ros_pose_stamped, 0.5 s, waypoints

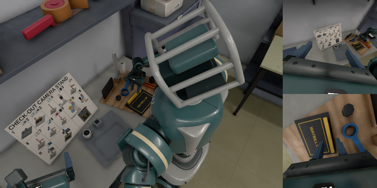R 436 -199 79, 0 17 -98, 100 4 0, 38. L 209 432 538, 80 -34 -50, -46 -88 -14, 110. Base. Camera -97 400 1039, 39 -49 -78, -79 -62 -1
right_pose: {position: {x: 0.4358, y: -0.1986, z: 0.0788}, orientation: {x: -0.688, y: -0.720, z: -0.062, w: 0.062}}
right_gripper: {position: 0.0380}
left_pose: {position: {x: 0.2092, y: 0.4320, z: 0.5377}, orientation: {x: 0.832, y: -0.238, z: 0.498, w: 0.059}}
left_gripper: {position: 0.1100}
base: {forward: 0.0000, left: 0.0000, turn_left: 0.000}

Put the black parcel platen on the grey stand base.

right_pose: {position: {x: 0.4326, y: -0.1883, z: 0.0313}, orientation: {x: -0.692, y: -0.717, z: -0.058, w: 0.062}}
left_pose: {position: {x: 0.2093, y: 0.4320, z: 0.5377}, orientation: {x: 0.832, y: -0.238, z: 0.498, w: 0.059}}
base: {forward: -0.0001, left: -0.0001, turn_left: 0.000}
